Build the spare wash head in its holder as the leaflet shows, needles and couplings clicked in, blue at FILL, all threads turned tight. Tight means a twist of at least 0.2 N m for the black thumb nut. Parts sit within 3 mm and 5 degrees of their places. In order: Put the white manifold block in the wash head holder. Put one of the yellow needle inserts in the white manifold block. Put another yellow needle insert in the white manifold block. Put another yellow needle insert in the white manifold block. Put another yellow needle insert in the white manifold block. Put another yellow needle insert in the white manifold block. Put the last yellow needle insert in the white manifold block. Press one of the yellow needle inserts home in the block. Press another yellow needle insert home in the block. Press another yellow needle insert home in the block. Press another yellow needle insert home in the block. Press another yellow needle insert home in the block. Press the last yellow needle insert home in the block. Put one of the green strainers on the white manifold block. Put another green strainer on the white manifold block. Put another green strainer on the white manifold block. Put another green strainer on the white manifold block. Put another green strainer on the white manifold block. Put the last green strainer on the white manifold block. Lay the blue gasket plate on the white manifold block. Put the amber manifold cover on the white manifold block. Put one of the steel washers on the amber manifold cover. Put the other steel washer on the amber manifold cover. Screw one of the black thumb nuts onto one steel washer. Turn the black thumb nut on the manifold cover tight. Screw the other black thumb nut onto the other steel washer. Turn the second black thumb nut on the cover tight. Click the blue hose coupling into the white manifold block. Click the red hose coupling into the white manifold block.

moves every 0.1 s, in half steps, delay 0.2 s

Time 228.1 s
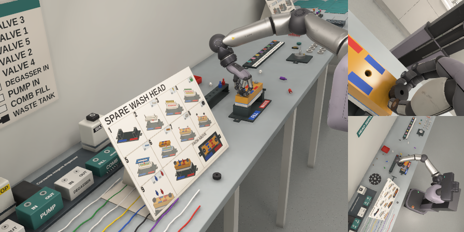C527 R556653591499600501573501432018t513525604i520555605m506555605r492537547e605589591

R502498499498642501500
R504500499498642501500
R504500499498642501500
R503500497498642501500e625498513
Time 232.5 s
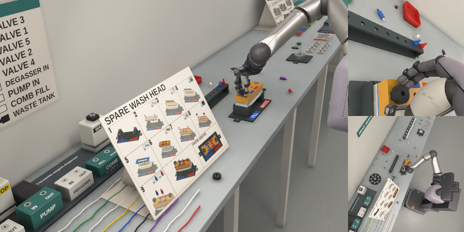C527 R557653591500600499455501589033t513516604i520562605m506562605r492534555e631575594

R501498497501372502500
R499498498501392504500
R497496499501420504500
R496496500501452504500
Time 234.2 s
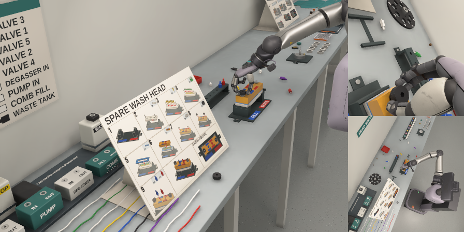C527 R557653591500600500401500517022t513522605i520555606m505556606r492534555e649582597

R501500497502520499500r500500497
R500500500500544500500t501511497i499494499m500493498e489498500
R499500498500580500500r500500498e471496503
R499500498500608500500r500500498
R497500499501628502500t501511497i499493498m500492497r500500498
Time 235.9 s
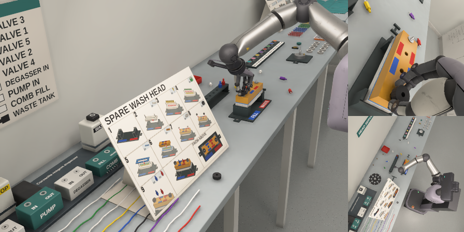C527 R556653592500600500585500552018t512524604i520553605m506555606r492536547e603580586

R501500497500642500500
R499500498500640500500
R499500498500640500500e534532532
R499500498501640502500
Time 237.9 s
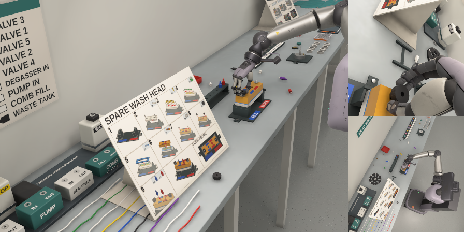C527 R557653591500600500416500446024t513521604i520556605m506558605r492536547e645586598

Rt500498500r500499504
Ri500502500r500499505
R501500497500498500500r500499504
R501500497500480500500r500499504
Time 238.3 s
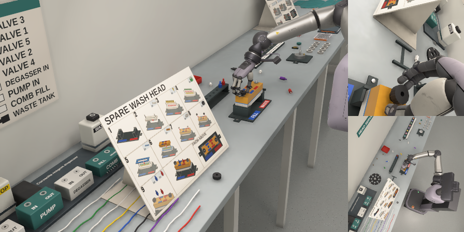C527 R557653591500600500416500446033t513517604i520561605m506562605r492535551e645586598

R500500500502456499500
R500500500502420499500
R498498501502392499500
R497498499500372500500
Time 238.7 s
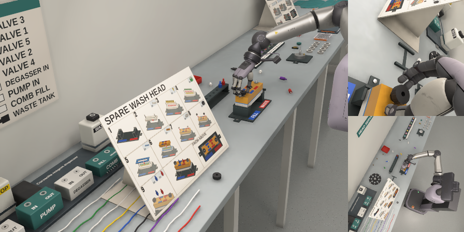C527 R557653592500600500424500435034t513516604i520562605m506562605r492534555e641587599

R497498497498364501500
R498498494498360501500
R498498494497358499500
R499498496499358498500
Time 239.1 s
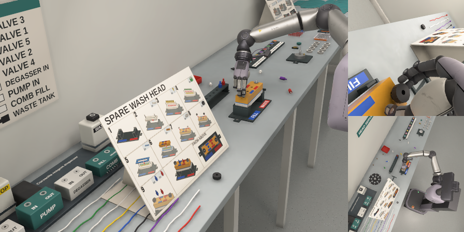C527 R557653592500600501483501401034t513516604i520562605m506562605r492534556e624589598

R499498496499358498500
R499498496499360498500
R499496496500360500500
R499496496500360500500e454472466
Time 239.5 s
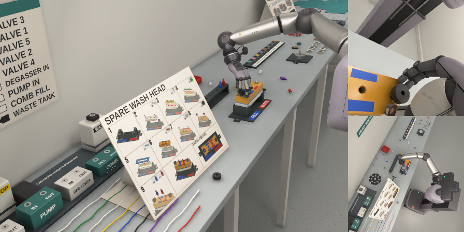C527 R557654592500600501551501414034t513516604i520562605m506562605r492534556e611590594

R499496496500360500500e467454466
R500498496501360497500e480444467
R500498496501360497500
R501498497501360497500
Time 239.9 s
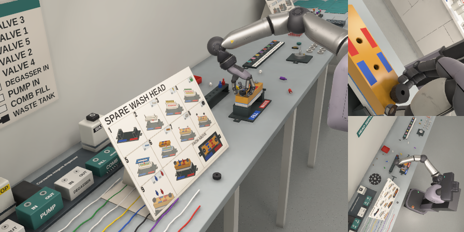C527 R556653592499600500599501485034t513516604i520562605m506562605r492534556e601584587

R501496497499360498500
R501496497500360500500
R502496495500358500500
R502498493500358500500
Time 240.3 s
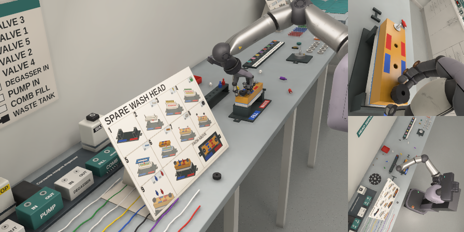C527 R556653592500600500580500560034t513516604i520562605m506562605r492534556e605577586

R502498493500360500500
R500498494500360500500
R500498496502360499500
R502498495502360499500
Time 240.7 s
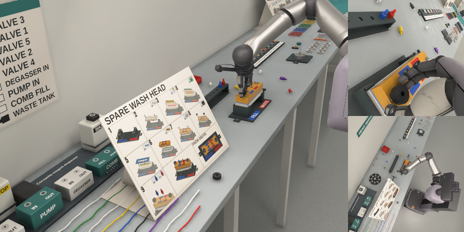C527 R556653591500600499514501599034t513516604i520562605m506562605r492534556e618573590

R502498495503360501500
R502498495501360502500
R501498497501364502500e607542516
R501498497501380502500
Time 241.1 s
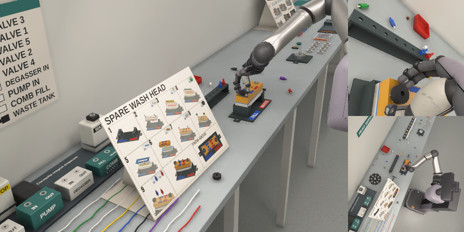C527 R557653591501600499440501580034t513516604i520562605m506562605r492534556e638577595

R499498498501400502500
R497496499503434503500
R496496500503464503500
hold
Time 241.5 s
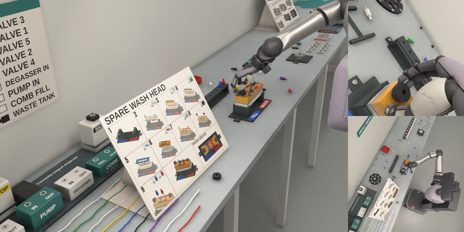C527 R557654591501600499405501532034t513516604i520562605m506562605r492534556e647580596

hold
R499498498500498500500
hold
hold
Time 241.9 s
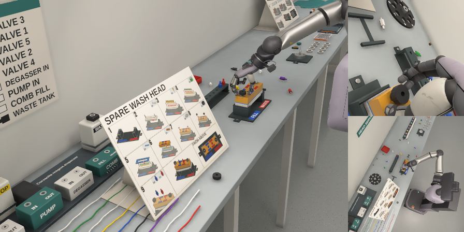C527 R557653591500600500401500517034t513516604i520562605m506562605r492534556e648580596

hold
Rt500504500i500494500m500495500
Ri500491500
Rt500504500i500496500m500494500
Rt500503500i500496500m500494500
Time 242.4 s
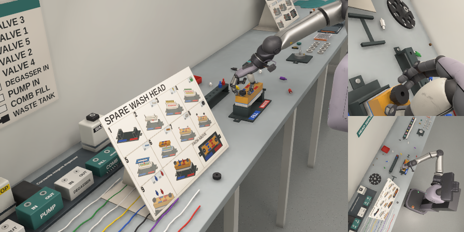C527 R557653591500600500401500517029t513518604i520560605m506560606r492534556e649580596

Rt500503500i500497500
R501500497t500503500m500500499
Rt500501500i499500500m500498499
Rt500507498i499497499m499494498r500500499
Rt501511497i499495498m499492497r500500497
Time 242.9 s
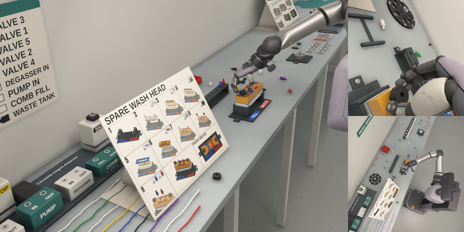C527 R557653591500600500401500517022t513522604i520555605m506556605r492534556e649580596

hold
R499500498500508500500i499494499m500492498
R500500500500530500500t500510498r500500498
R500500500499558498500m500493498r500500498e481494501
R499500498499590498500t500512497i499494498m500492497r500500498
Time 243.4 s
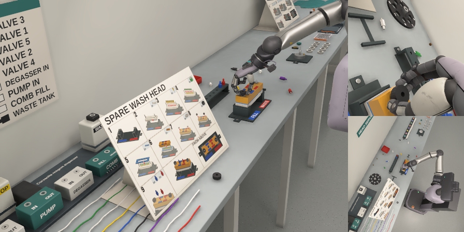C527 R557653591500600500402500517019t513523604i520554605m505555605r492534553e648580596

R500500500500614500500t501514496i499493498m500491496r500500498
R499500498503630501500t501515496m500490496r500500498
R499500498503638501500m499490496r500500498
R499500498503640501500i499493498r500501498e377474471
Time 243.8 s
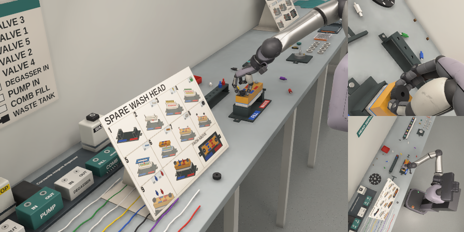C527 R557653591501600499422502563018t513523604i520553605m506555605r492534550e639576595

R499500498503640501500
R499500498503640501500
R501500497502640499500
R501500497502642499500t501516495i499494498r500501499
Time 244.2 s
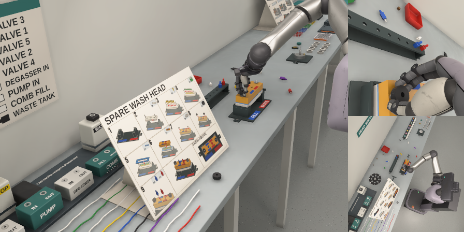C527 R556653592500600499489501599018t513523604i520552605m505554605r492535548e619573590

R501500497500642500500
R500500496500640500500
R500500496500640500500
R499500496500640500500
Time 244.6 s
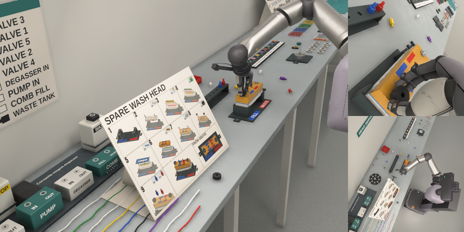C527 R556653592500600500564500577018t512523604i520552605m505554605r492536547e606576586

R499500496500640500500
R499500496500640500500
R499500498500640500500
R499500498500640500500
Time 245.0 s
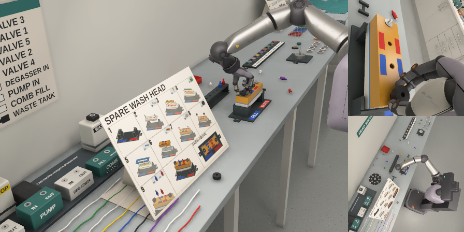C527 R557653592500600500600500509018t512524604i520553605m505554605r492536547e601582586

R499500498500642500500
R499500498500642500500
R500500500501642502500e578510545
R500500500501642502500e599514549
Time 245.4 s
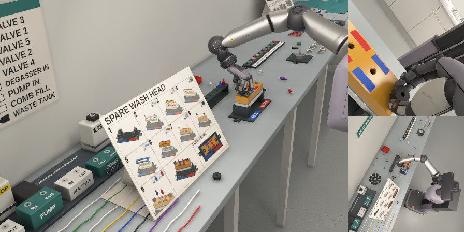C527 R557653592500600500583500444018t512524604i520553605m505554605r492536547e603586588

R498500501501642502500e616520549
R498498501498642501500
R498498501499642503500
R500498500499642503500
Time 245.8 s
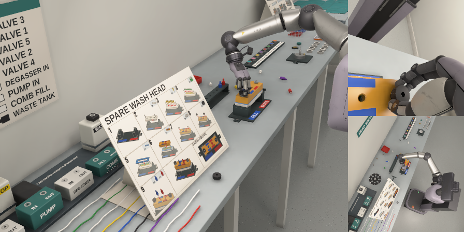C527 R557654592500600501519501402018t512524604i520553605m505554605r492536547e617588596

R500500500501636502500
R499498498499616503500
R497498499500590504500t501509498i499495499m500493498
R497498499500554504500t500502500i500499500m500498500
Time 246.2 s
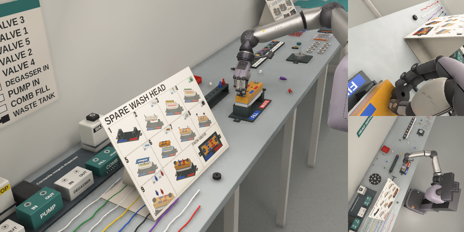C527 R557654591502600500437501423018t512524604i520553605m505555606r492536547e639586599

Rt500499500i500501500m500501500
R500500500501510502500t500498500i500502500m500502500
Rt500497500i500504500m500503500
Rt500495500i500506500m500506500r500500501
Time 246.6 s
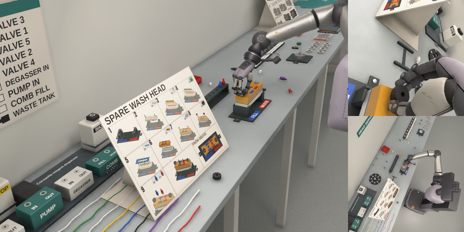C527 R557653591500600500416500446021t512522604i520554605m505557606r492536547e644585598

R499498498t501495500i500507500m500505499r500499504
Ri500505500r500498505
Rr500498505
Rr500499505
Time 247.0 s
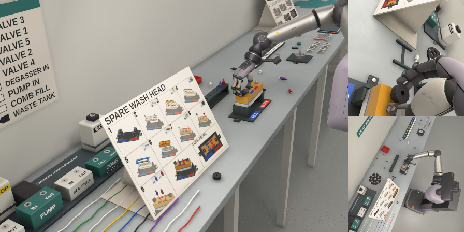C527 R557653592500600500415500447031t512518604i520561605m505562606r492535549e644585598

R499500498500492500500
R499500498500472500500
R499500498502446499500
R500500500502412499500
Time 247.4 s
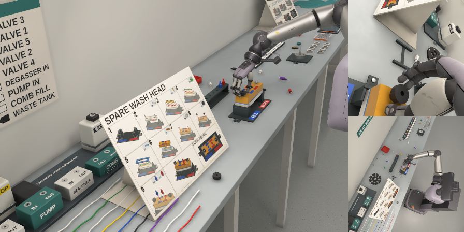C527 R557653592500600500417500445034t513517604i520563605m505563605r492533555e644585598

R500498500500386500500
R497498499500368500500
R497498497498362501500
R496498495498360501500
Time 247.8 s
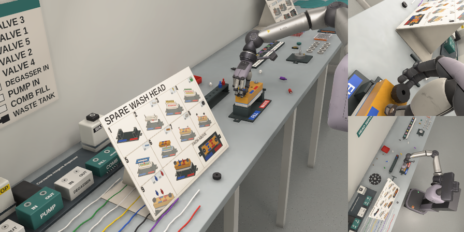C527 R557654592501600501452501412034t513517604i520563605m505563605r492533555e632588599

R498498494498360501500
R499498496497358499500
R500498496499358498500
R499496496499360498500
